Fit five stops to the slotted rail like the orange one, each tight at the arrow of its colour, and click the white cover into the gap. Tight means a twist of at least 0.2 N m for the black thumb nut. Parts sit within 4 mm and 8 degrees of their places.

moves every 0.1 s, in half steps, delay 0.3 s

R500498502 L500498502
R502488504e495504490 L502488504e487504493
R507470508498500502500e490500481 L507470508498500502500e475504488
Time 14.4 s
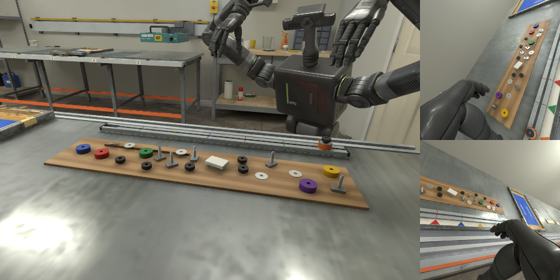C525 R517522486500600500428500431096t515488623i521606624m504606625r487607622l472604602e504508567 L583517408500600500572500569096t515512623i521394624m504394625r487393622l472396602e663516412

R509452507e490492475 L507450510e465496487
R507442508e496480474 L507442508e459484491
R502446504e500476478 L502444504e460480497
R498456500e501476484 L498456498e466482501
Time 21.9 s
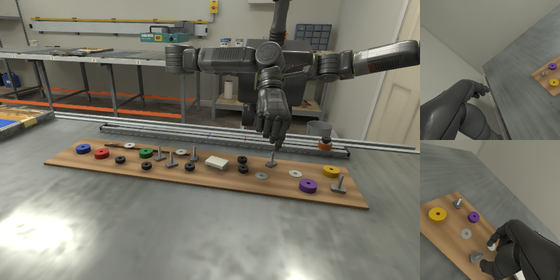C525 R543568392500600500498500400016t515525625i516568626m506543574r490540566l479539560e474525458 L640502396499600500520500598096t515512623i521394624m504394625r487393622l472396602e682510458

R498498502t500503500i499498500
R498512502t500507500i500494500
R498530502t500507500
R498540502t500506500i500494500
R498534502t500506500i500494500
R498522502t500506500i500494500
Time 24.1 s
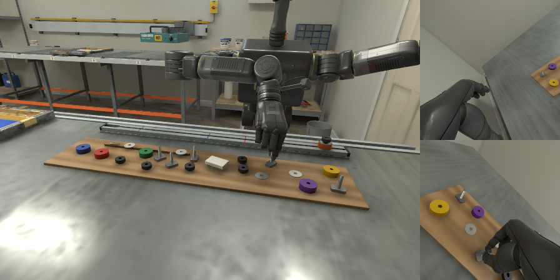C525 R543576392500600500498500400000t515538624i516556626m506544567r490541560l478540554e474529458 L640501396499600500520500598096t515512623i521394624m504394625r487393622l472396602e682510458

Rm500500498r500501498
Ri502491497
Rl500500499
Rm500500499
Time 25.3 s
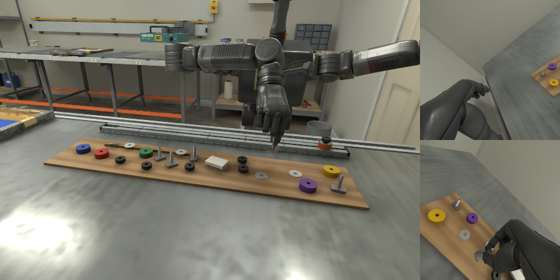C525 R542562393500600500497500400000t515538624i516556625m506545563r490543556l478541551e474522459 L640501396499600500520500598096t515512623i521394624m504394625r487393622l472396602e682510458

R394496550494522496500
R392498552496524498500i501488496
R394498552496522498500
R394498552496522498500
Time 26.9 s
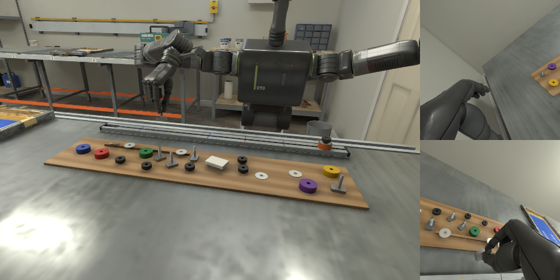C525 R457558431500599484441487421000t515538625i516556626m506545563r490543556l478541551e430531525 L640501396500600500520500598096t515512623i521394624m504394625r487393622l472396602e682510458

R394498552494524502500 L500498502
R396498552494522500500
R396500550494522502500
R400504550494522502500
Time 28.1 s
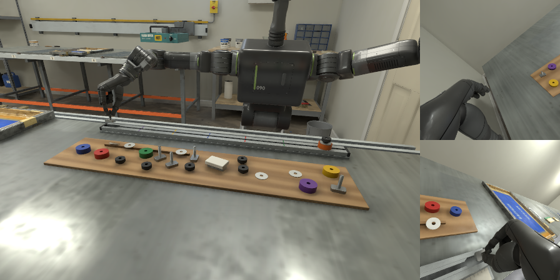C525 R413571451491597478419480444000t515538625i516556626m506545563r490543556l478541551e434537555 L640501396500600500520500598096t515512623i521394624m504394625r487393622l472396602e682510458

hold
hold
hold
R504496502
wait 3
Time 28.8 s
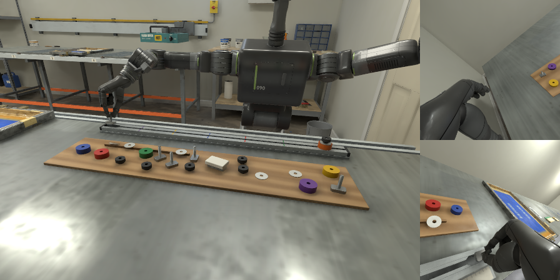C525 R413571451491597477419480444000t515538625i516556626m506545563r490543556l478541551e434537555 L640501396500600500520500598096t515512623i521394624m504394625r487393622l472396602e682510458

R500498500500502498500
R500502500498506496500
R500506500498508496500
R502508502
R502506502
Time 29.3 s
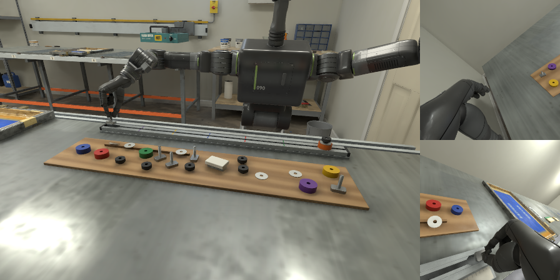C525 R414571451492597477419480445000t515538625i516556626m506545563r490543556l478541551e434537555 L640501396500600500520500598096t515512623i521394624m504394625r487393622l472396602e682510458

R503502508
R503500508504500500500
R502498500516500499500
R501498490528502498500
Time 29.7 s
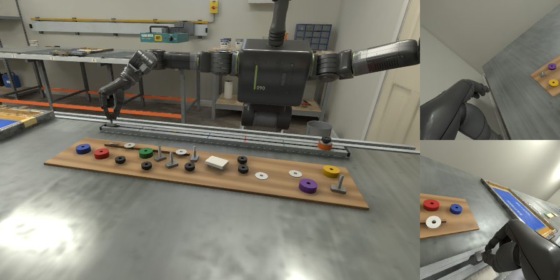C525 R414573451492597477417481448000t515538625i516556626m506545563r490543556l478541551e434536555 L640501396500600500520500598096t515512623i521394624m504394625r487393622l472396602e682510458

R501500486532502500500
R501504488530500500500
R501506492
R502506498506500500500
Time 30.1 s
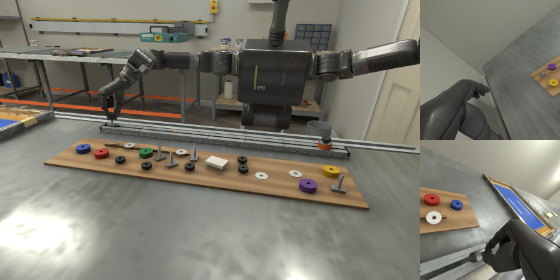C525 R414573451493599490416489447000t515538625i516556626m506545563r490543556l478541551e432535547 L640501396500600500520500598096t515512623i521394624m504394625r487393622l472396602e682510458

R500506502
R500506502
hold
hold
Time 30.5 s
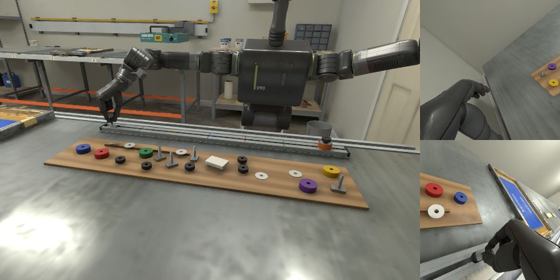C525 R414575449493600500416495446000t515538625i516556626m506545563r490543556l478541551e431535542 L640501396500600500520500598096t515512623i521394624m504394625r487393622l472396602e682510458

hold
R514498499
R528498496
R534498495
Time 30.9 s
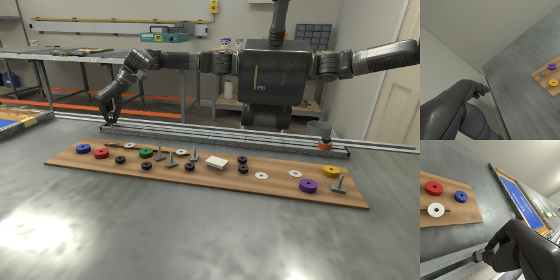C525 R414576449493600500416495446000t515538625i516556626m506545563r490543556l478541551e431535542 L640501396500600500520500598096t515512623i521394624m504394625r487393622l472396602e682510458

R536498495
R549496490
R567496487
R583498484
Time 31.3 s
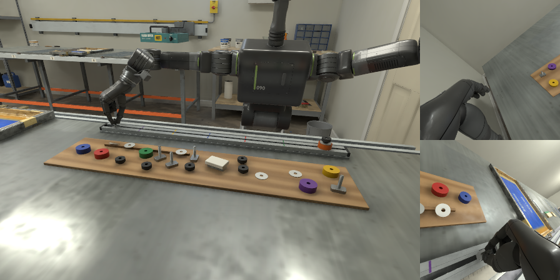C525 R419576449493600500416494446000t515538625i516556626m506545563r490543556l478541551e431535540 L640501396500600500520500598096t515512623i521394624m504394625r487393622l472396602e682510458

R591498483
R597496483
R597498483500500498500e501490434
R597498483t503511496e504486427
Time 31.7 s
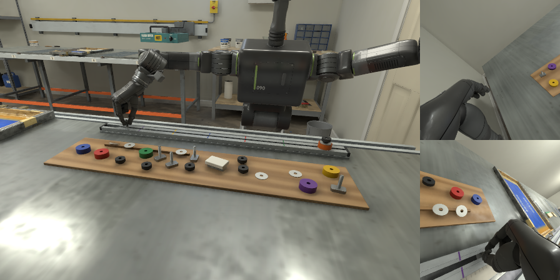C525 R433576445493600500416494446000t515538625i516556626m506545563r490543556l478541551e430535533 L640501396500600500520500598096t515512623i521394624m504394625r487393622l472396602e682510458

R597496483
R599498482
R597498481
R595498483500500498500
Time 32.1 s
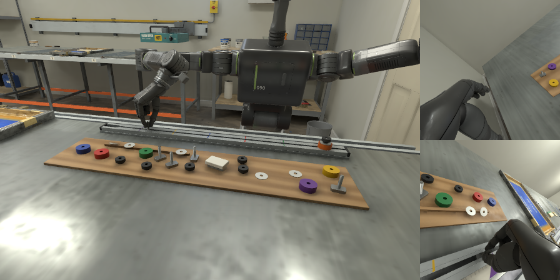C525 R452576442494600500416494446000t516538624i516556626m506545563r490543556l478541551e431533518 L640501396500600500520500598096t515512623i521394624m504394625r487393622l472396602e682510458

R597496483e533488405
R597496483500500498500e539472407
R597498481e549448408
R597498481e557436411
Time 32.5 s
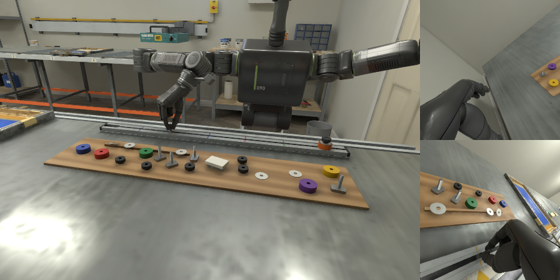C525 R472576438494600500416495446000t516538624i516556626m506545563r490543556l478541551e436531500 L640501396500600500520500598096t515512623i521394624m504394625r487393622l472396602e682510458

R597496483500500498500e568426419
R597498483e578424424
R595496483e589420431
R595496483e593430437
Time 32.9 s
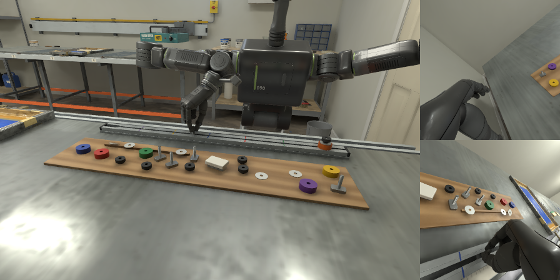C525 R492576434495600500416495446000t516538624i516556626m506545563r490543556l478541551e448519481 L640501396500600500520500598096t515512623i521394624m504394625r487393622l472396602e682510458

R595496483500500498500e598440446
R595498483e599452452
R595498483e595474455
R595496483
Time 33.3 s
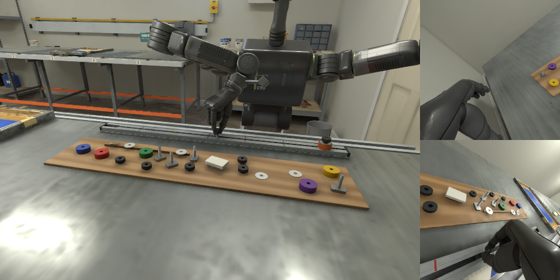C525 R512576430495600500416496446000t516538624i516556626m506545563r490543556l478541551e467505468 L640501396500600500520500598096t515512623i521394624m504394625r487393622l472396602e682510458

R595498483500500498500
R593498483
R593498483
R591496483
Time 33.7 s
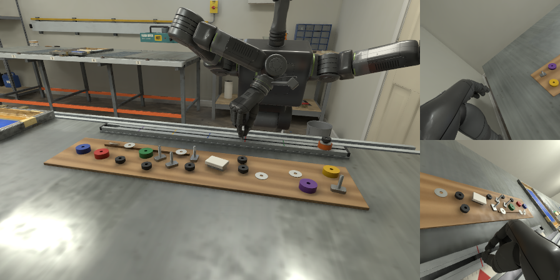C525 R532576426495600500416496446000t516538624i516556626m506545563r490543556l478541551e486502459 L640501396499600500520500598096t515512623i521394624m504394625r487393622l472396602e682510458

R583496486500498498500t501510497i502488495e568534475
R565498489e548552474
R544498493498500498500e531550480
R522496498
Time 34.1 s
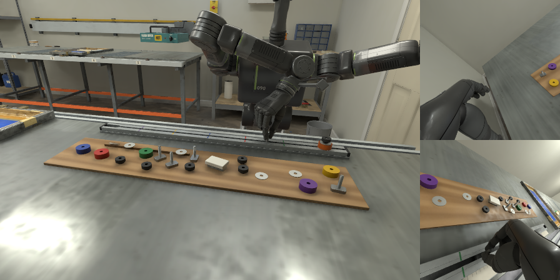C525 R551576422496600500416496446000t516538624i516556626m506545563r490543556l478541551e503506454 L640501396500600500520500598096t515512623i521394624m504394625r487393622l472396602e682510458

hold
R500496502
hold
hold
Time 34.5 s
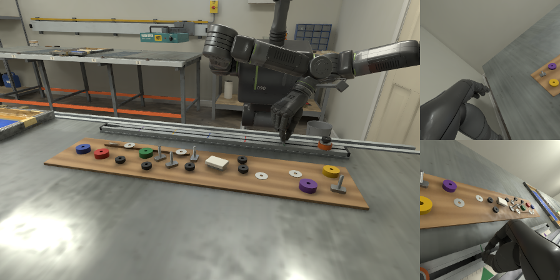C525 R559576421497600499416497446000t515538625i516555625m506545563r490543556l478541551e507512451 L640502396500600500520500598096t515512623i521394624m504394625r487393622l472396602e682510458

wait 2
R496498504
hold
R496498502
hold
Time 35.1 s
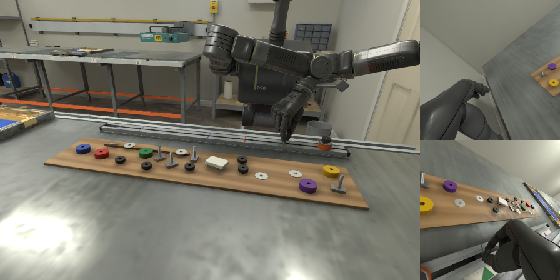C525 R559576421497600499416497446000t515538625i516555625m506545563r490543556l478541551e507512451 L640501396499600500520500598096t515512623i521394624m504394625r487393622l472396602e682510458

hold
hold
Rt501506498i501495498
R498496502t500501500i500499500
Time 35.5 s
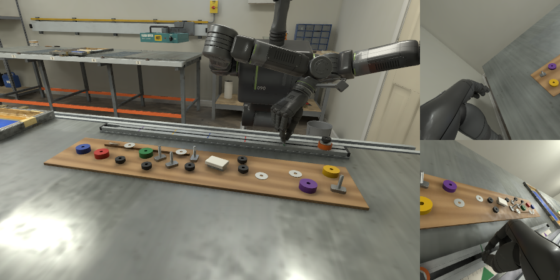C525 R559576421497600499416497446000t515538625i516555625m506545563r490543556l478541551e507512451 L640501396499600500520500598096t515512623i521394624m504394625r487393622l472396602e682510458

R498494502t500499500i500501500
Rt500498500i500501500
R498492502t500498500i500502500
R498488502t500497500i499503500
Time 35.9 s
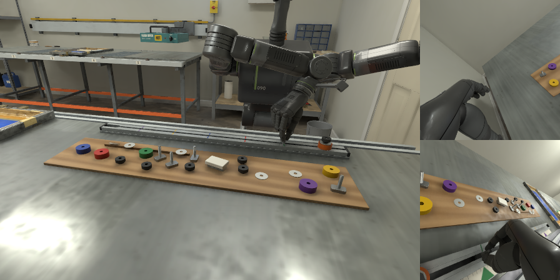C525 R559576421497600499416497446000t515537625i516557626m506545563r490543556l478541551e507512451 L640501396499600500520500598096t515512623i521394624m504394625r487393622l472396602e682510458

R498468504t500492500i499508500m500500502r500498503l500500501
R500450500500498500500t500490500i499511500m500499507r500499503l501497503
R503442486500488498500m500500505r500498506l501498505
R508450471500478498500m500500503l501499503
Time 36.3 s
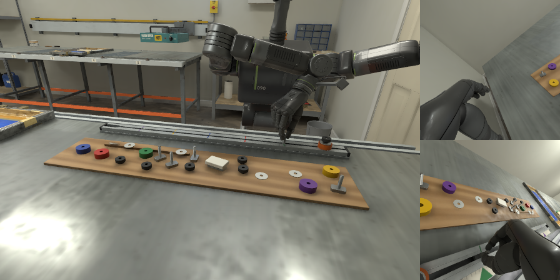C525 R559573421497600499416497446004t515533625i516560626m506545564r490543557l478541551e506510452 L640502396499600500520500598096t515512623i521394624m504394625r487393622l472396602e682510458

R511468459500468500500m500499504l500500502
R514486451500462500500r500500502l500500502
R514496447500460500500m500499504r500500502
R514500447500460498500
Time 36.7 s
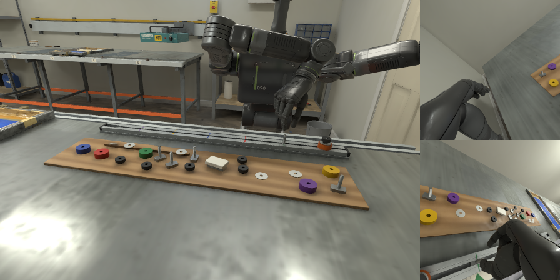C525 R560563415497600499424497435016t515525625i515569626m507544569r490541562l479539556e505506454 L640501396499600500520500598096t515512623i521394624m504394625r487393622l472396602e682510458

R514500447500460498500m500501502r500500502l501500502
R514498447500458498500
R514498447498458498500r500499501
R514498447498460498500r500499501l500500501
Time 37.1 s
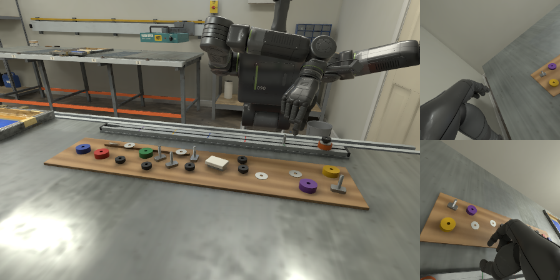C525 R564563404498600499446498416016t515525625i515569626m507543573r490541564l478539558e504507453 L640502396499600500520500598096t515512623i521394624m504394625r487393622l472396602e682510458

R514498447500460498500
R516498447500460498500
R516498447500460498500
R516500449500460498500
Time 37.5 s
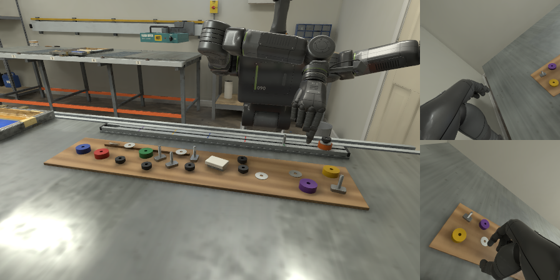C525 R567563393499600499472499404017t515525625i515569626m507544574r490540566l479539559e503510452 L640501396500600500520500598096t515512623i521394624m504394625r487393622l472396602e682510458

R516498447498458498500
R514498449498460498500e513538489
R514498447500460498500
R516502449500460500500
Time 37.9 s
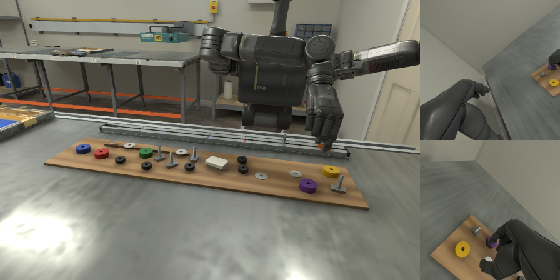C525 R570563381499600500500500400017t515525625i515569626m507544574r490540566l479539560e504514451 L640501396500600500520500598096t515512623i521394624m504394625r487393622l472396602e682510458

R516502449500460500500
R514508453500462498500
R510518467500474498500
R505526484498486498500
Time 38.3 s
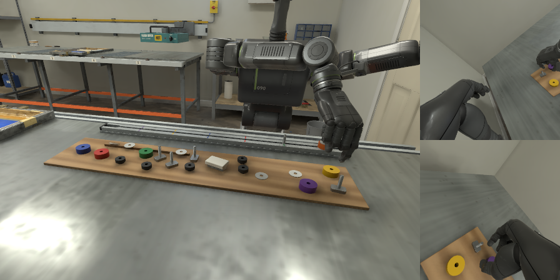C525 R574564370499600500528500404017t515525625i515569626m507544574r490540566l479539560e510521449 L640501396500600500520500598096t515512623i521394624m504394625r487393622l472396602e682510458

R502518496498494500500
hold
hold
hold
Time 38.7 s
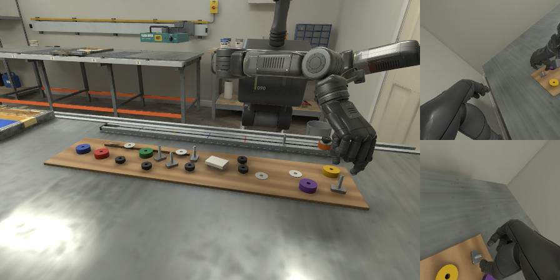C525 R575568365500600500540500409017t515525625i515569626m507544574r490540566l479539560e516526448 L640502396500600500520500598096t515512623i521394624m504394625r487393622l472396602e682510458

hold
R498516502t500504500i500496500
R498532502t500507500i500494500
R496540504i500493500
R496530504t500506500i500493500
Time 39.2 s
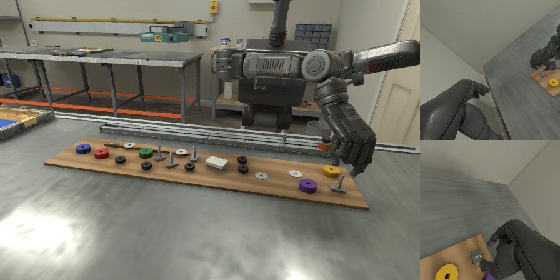C525 R575569365500600500540500409016t515525625i515569626m507544574r490540566l479539560e516526448 L640501396499600500520500598096t515512623i521394624m504394625r487393622l472396602e682510458

R498516504t500506500i501493500
R500504504t500506500i501493500
Rt500506500i501493500
Rt500506499i501493499
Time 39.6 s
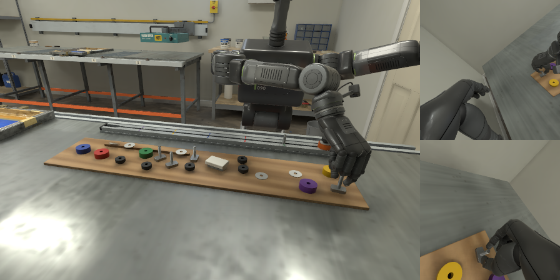C525 R575576365500600500540500409003t515533625i515560626m507544574r490540566l479539560e514530448 L640502396499600500520500598096t515512623i521394624m504394625r487393622l472396602e682510458

Rt500503499i500496499
Rt500507497i501492497m500500499r500500499l500500499
Rt501510496i502490496m500500497r500500497l501500497
hold
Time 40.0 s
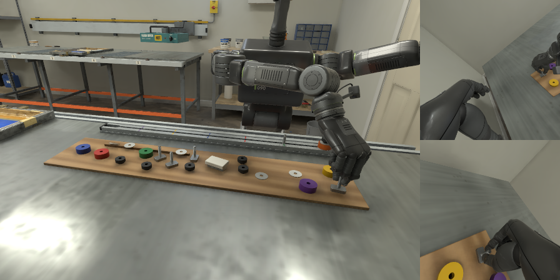C525 R575576365500600500540500409000t515537625i516556626m507544574r490540566l479539560e515530448 L640501396499600500520500598096t515512623i521394624m504394625r487393622l472396602e682510458

Rt502510497i502490497m500500497r500500497
Rm500500497r500500497l500500497
Rm500500497
Rm500500497r500500497
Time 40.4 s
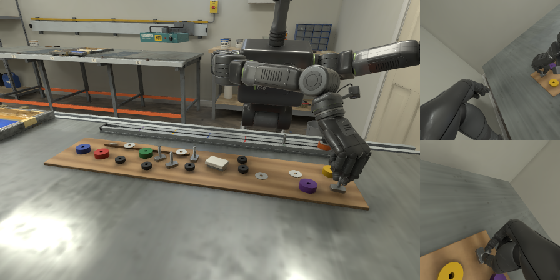C525 R575576365500600500540500409000t515537624i517555626m507544571r490540563l479539557e515530448 L640501396499600500520500598096t515512623i521394624m504394625r487393622l472396602e682510458

Rm500500497r500500497l500501498
R498486502
R498462502m500500497r500501498l500501498
R498442504
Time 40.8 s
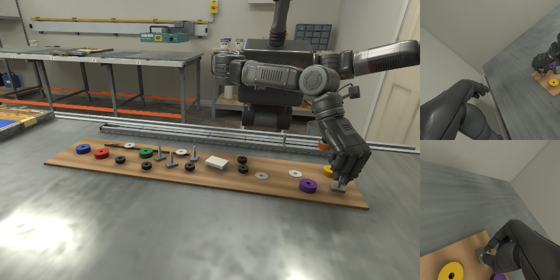C525 R575576365500600500540500409000t515537624i517555626m507544567r491540560l479539554e515530448 L640501396499600500520500598096t515512623i521394624m504394625r487393622l472396602e682510458

R498432504
R487436509500506500500i501490496m500501498r499501499l500501499
R469440518502516498500
R448456530502526498500
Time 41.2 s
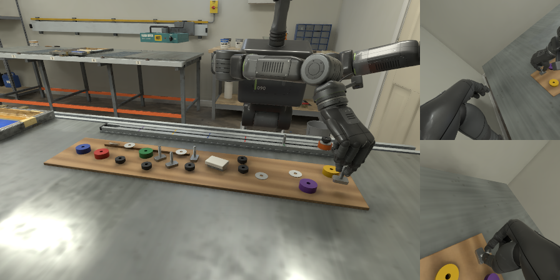C525 R575567365500600500540500409000t515537624i517555626m507544565r491541558l479540552e516525448 L640501396499600500520500598096t515512623i521394624m504394625r487393622l472396602e682510458

R435478537502534498500r500501499l500501499
R427492540502538498500
R427498540504538498500
R425498542504540498500
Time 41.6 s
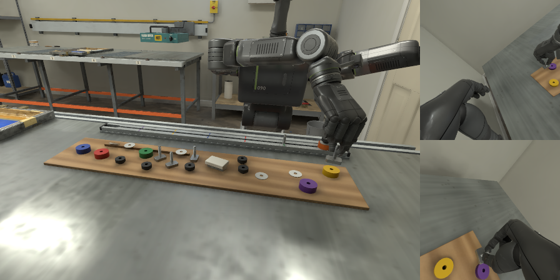C525 R566558370501600501525500403000t515537624i516555626m507545563r490541557l478541551e504518450 L640501396499600500520500598096t515512623i521394624m504394625r487393622l472396602e682510458

R427498542504540498500
R425496542502540498500
R425496542502540498500
R425498542504540498500
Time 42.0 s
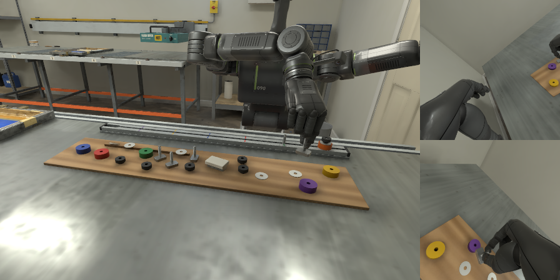C525 R554558377503600502501502400000t515537624i516555626m507545563r490542556l478542551e493516452 L640501396499600500520500598096t515512623i521394624m504394625r487393622l472396602e682510458

R427498540504538498500
R425498542502538498500
R427498542502538498500
R427498542502540496500
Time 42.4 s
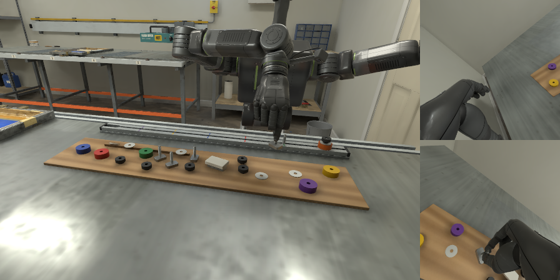C525 R537558386506600502470503405000t515537624i516555626m507545563r490542556l478542551e479512459 L640501396499600500520500598096t515512623i521394624m504394625r487393622l472396602e682510458

R427498540502540496500
R427498540502538498500
R425498542502538498500
R425498542502540498500
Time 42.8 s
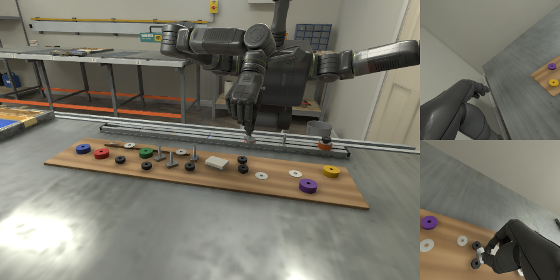C525 R522558393509600500444505417000t515537624i516555626m507545563r490542556l478542551e469511464 L640501396499600500520500598096t515512623i521394624m504394625r487393622l472396602e682510458

R427496542500540496500
R427498542500540496500
R427498542500540498500
R427498542500538498500
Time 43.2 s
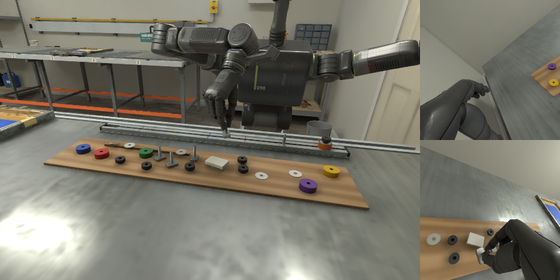C525 R507558401511599497424506435000t515537624i516555626m507545563r490542556l478542551e460511471 L640501396499600500520500598096t515512623i521394624m504394625r487393622l472396602e682510458

R427498542500538498500
R427498542500538498500
R427498542500540498500e471488540
R425498542500540498500e475480546
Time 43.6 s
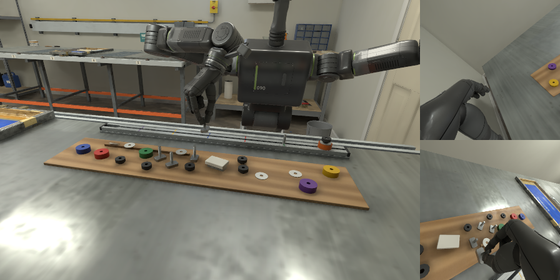C525 R492558409511599493409508459000t515537624i516555626m507545563r490542556l478542551e453512478 L640501396499600500520500598096t515512623i521394624m504394625r487393622l472396602e682510458

R427496542498540498500e479476544
R429500544498538498500e477484546
R429498542498538498500e479484546
R427498542498540498500e481488544
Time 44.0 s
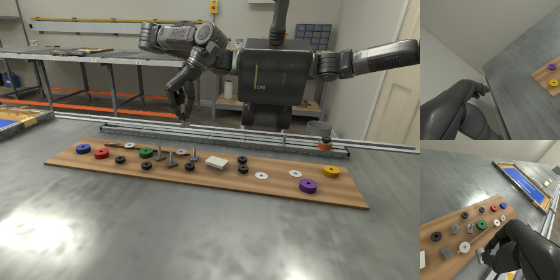C525 R477558417511599489401509486000t515537624i516555626m507545563r490542556l478542551e447510487 L640502396500600500520500598096t515512623i521394624m504394625r487393622l472396602e682510458

R427496542498540498500
R427498542498540498500
R429498542498540498500
R429498542498540498500
